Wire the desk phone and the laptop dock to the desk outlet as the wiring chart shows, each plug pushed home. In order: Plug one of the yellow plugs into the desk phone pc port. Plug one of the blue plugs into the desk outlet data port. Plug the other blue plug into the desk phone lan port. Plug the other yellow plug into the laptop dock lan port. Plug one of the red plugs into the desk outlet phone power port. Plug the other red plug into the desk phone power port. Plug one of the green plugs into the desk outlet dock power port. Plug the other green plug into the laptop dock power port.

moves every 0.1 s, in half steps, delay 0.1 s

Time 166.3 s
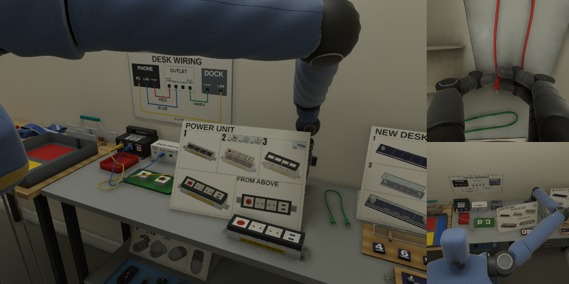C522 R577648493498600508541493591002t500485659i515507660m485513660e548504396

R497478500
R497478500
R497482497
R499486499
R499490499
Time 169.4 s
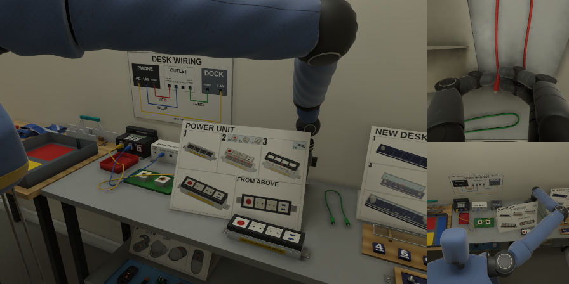C522 R577649492496600506541496591005t500484658i515509661m485514660e548504398

Rt500501500i500499499m500499500
Rt500504499i500498498m500497499
hold
hold
R499494499
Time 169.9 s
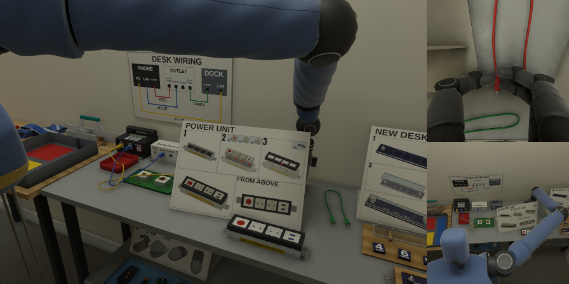C522 R577649492496600506541496591003t500485658i515506660m485514660e548504398

R499490499
R496484499t500502499i500498499
R496478499
R499476499m500498499
R499478499
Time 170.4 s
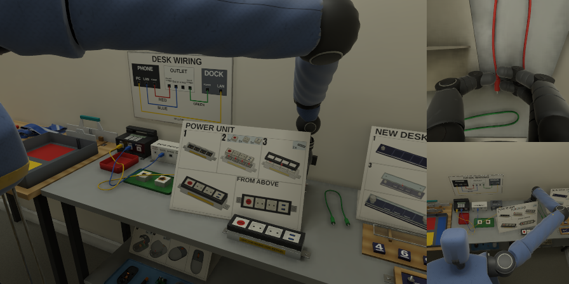C522 R577646492496600506541496591003t500485658i515507660m485514660e548503397

R497484500e499494513
R497490500
hold
R497494497
hold
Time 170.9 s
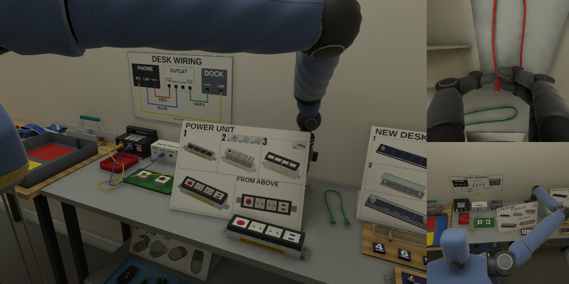C522 R577644492496600506541496591003t500485658i515507660m485514660e548501397

hold
hold
hold
hold
hold
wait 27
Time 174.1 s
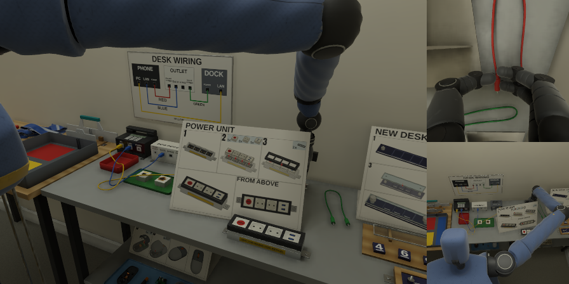C522 R577643492496600506541496591003t500485658i515507660m485514660e548501397

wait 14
R499466501499488499500
R500434506497474497500t500503499m500497499
R501414507496466496500t500504498i500497498m500496499
R500410506496464496500i500496498m500496498
R500408506496462496500t500505497i500495497m500495497e496450516
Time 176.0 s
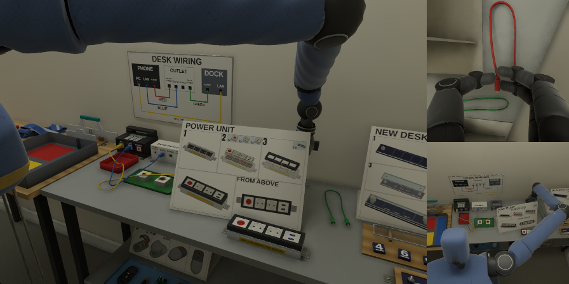C522 R577633493497600504526497597003t500485658i515507660m485514660e548495397

R500406506496462496500t500506497m500494497e495446520
R501396507496466496500i500494497e493446516
R499390504496470496500t500507496m500494497e493450507
R496386501496478499500t500507497e493454501
R497380503497484500500e493450501
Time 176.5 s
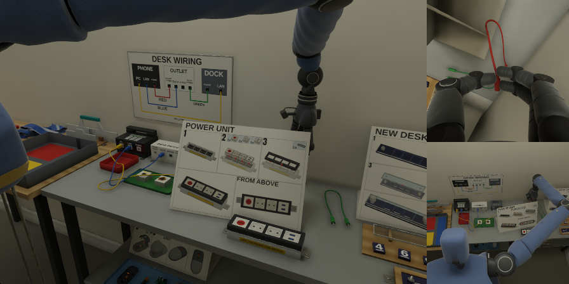C522 R578607494500600501493499600001t500486658i515506660m485514660e548480396

R496382501497488500500m500493497e492450503
R493382501497490500500i500494496e490450501
R492384503497490500500e489452503
R489384503499490501500e489454506
R484384504499490501500e487454510
